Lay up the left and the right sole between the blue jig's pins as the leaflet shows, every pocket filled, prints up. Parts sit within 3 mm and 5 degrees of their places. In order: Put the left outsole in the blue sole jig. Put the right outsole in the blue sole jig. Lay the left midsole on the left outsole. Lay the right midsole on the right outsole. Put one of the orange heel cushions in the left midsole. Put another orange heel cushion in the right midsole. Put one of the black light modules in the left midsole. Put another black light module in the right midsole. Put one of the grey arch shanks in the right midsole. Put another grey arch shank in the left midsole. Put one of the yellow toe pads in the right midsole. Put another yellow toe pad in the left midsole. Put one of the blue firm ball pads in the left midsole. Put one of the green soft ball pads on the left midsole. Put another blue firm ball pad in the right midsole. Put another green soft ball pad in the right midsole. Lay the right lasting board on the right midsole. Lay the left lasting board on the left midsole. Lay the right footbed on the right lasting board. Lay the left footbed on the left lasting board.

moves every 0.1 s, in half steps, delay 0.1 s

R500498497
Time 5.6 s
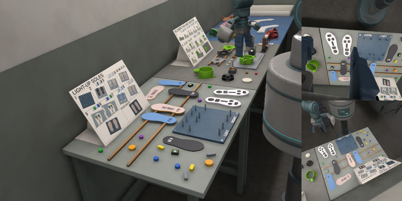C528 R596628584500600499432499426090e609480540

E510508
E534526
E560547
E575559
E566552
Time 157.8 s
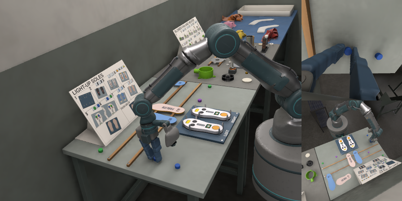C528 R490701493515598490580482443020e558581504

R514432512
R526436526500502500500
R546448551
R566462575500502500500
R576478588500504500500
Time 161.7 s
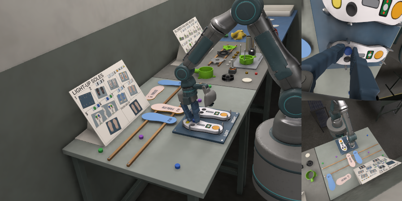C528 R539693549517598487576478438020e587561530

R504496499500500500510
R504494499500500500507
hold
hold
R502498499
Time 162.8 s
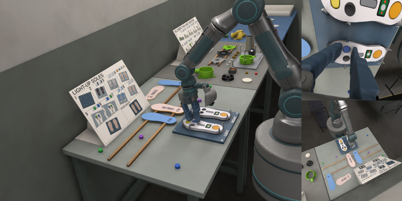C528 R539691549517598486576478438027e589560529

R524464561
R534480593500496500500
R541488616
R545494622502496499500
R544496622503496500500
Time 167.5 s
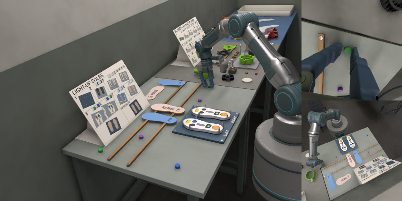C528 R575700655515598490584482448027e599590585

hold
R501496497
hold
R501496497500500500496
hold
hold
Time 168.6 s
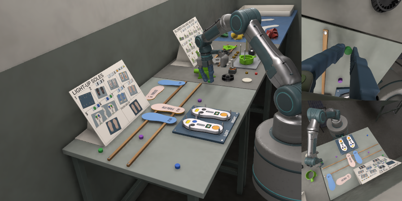C528 R574689653515598491584483449020e601585581

R465462400500498500500
R459478385500496500500
R458490383498496501500
R458498383497496499500
R459500383498496501500
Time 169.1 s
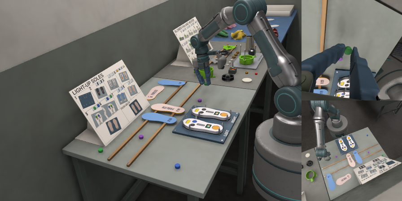C528 R565683625515599492586483451020e599570564

R459498381498496501500
R460496381498496501500
R457498382498496501500
R458498382
R457498383498496501500
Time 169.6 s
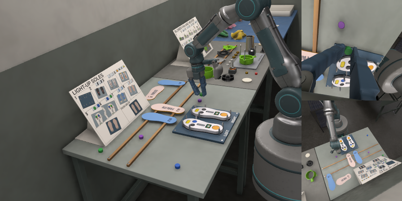C528 R553683594516599493587483455020e597561546

R457498381
R458500380496496502500
R458500383496496502500
R459500387498496501500
R462502392
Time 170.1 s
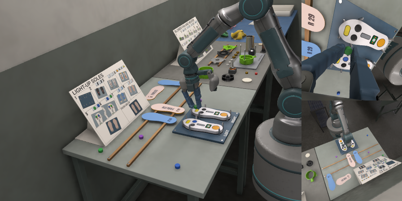C528 R542683562516599494589483458020e595557532

R469508409496498502500
R475514430496498502500
R485518458
R494520483
R500512496
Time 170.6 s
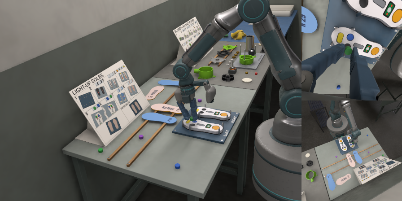C528 R535687543516598494590483459020e591558524

hold
hold
hold
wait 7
R503498503
hold
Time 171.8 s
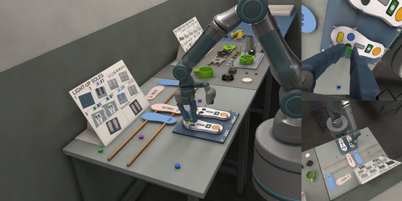C528 R535688543516598493590483459020e590558524

hold
hold
R503500501499500498500
R504502500497500493500
R504506500494500492500
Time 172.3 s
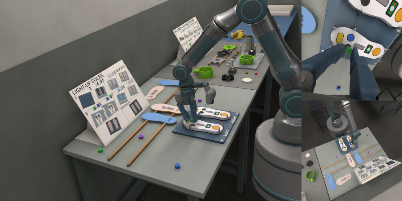C528 R535688543517598492589481460020e589558525

R504508500
R504508500500500500500
R502506499
R502508499
R503508501
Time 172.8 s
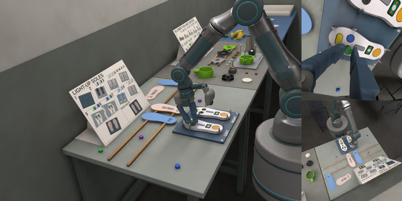C528 R536691543520598491589478460020e586560526

R503508501
R502508499
R502506499
R504504500
hold
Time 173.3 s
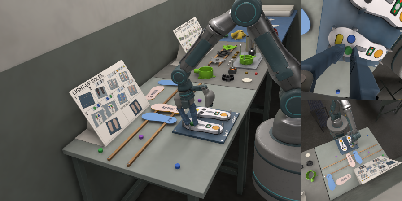C528 R536693543520598491589478460020e585561526

hold
R506502499499500498510
R506500499499500498507
R506498499
hold
hold
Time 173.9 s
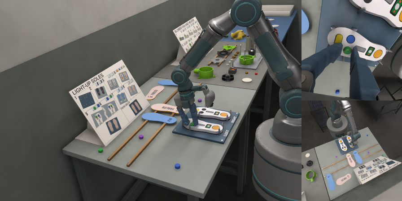C528 R536693543520597491589478460027e585561526

hold
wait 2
R504480498
R504468498
R503474501
R501490502501500502500
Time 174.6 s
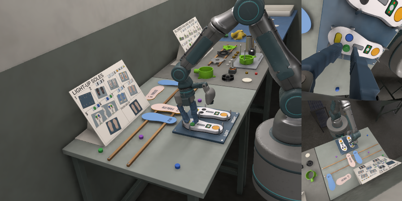C528 R536689543520597491589478460027e587560526

R496498502505500511500
R492498501509500520500
R490496502511500526500
R488496503512500527500
R490496502511500524500
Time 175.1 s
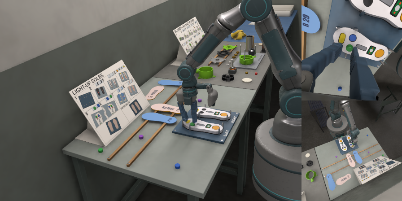C528 R534688544505600498591494459027e593557523

R494496501507500516500
R498496501504500509500
R501498502
R503504501
R502508499
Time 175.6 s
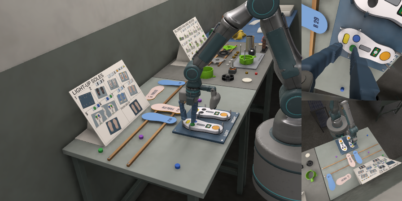C528 R532688544495600502591506459027e598554521

R502506499
hold
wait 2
R503500501
R503504501
R503508501
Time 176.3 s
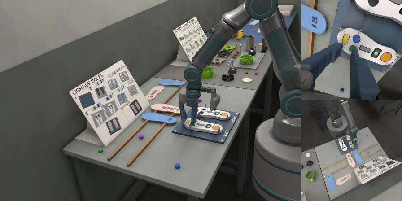C528 R532690544495600502591506459027e596555522

R502508499
R502510499
R502510499
R502506499
R500502500
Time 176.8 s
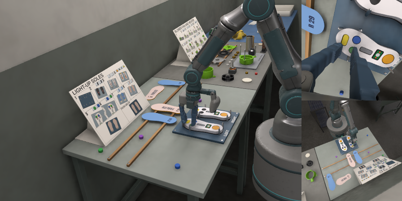C528 R532693544495600502591505459027e594556522

hold
hold
R500480500
R502464499
R503470501
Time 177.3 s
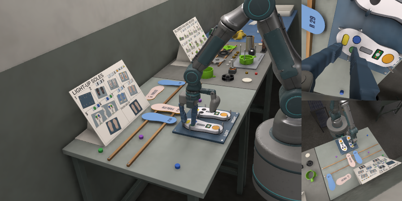C528 R532691544495600503591506459027e595556522

R504490500499498498500
R506498499495500489500
R512498497490500478500
R514498496486500473500
R515498495486500473500
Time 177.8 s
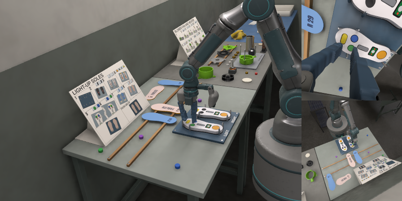C528 R534689544506600497591494460027e594556523

R514498496490500478500
R512498497493500484500
hold
hold
R503498501500500500500
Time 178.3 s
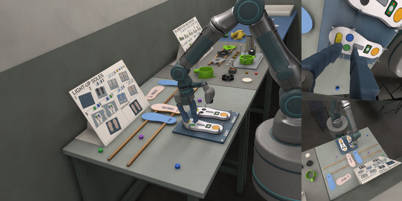C528 R536689543521597490589477461027e587560526

hold
hold
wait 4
R502480499
R501462493
R492464466
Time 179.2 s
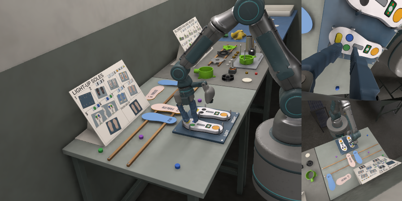C528 R536687543521597490589477461027e588559525

R481476436501498502500
R469488406501496502500
R462494388501496502500
R459498378501496502503
R460498378500496504500
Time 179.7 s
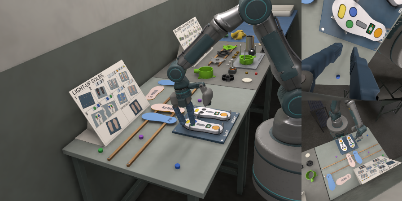C528 R529682524520598492590478462027e589558517

R459498378500496504500
R459500381
R461512384499498503500
R465526393499496503500
R473542418
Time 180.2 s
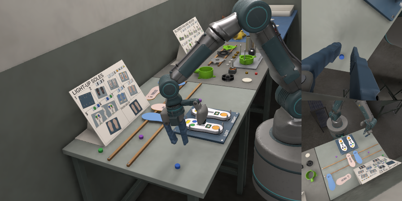C528 R518683492518598495592481465030e581562503

R483550447497498503500
R492544473
R499530492
R502514499
hold
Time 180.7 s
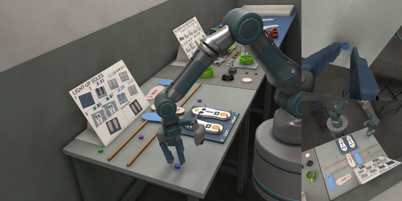C528 R513694478517598495593482467030e573568496

hold
hold
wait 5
R499504503
R495510504
R495516504
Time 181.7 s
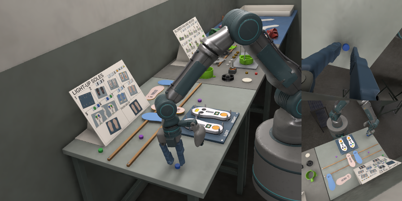C528 R513695479517598494593482467030e572568497

R498516501
R502514499
R504510501
R503504501
hold
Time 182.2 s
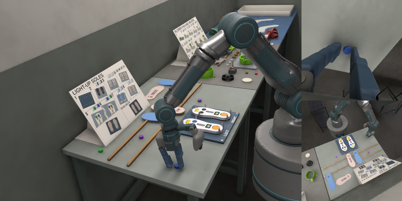C528 R512700479517598494593482467030e569571496

R502498499
R504498499500500500487
hold
hold
hold
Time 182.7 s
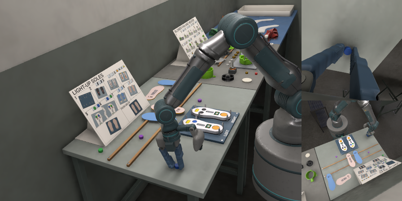C528 R512700479517598494593482467020e569571496

hold
R503496501501500502496
hold
hold
hold
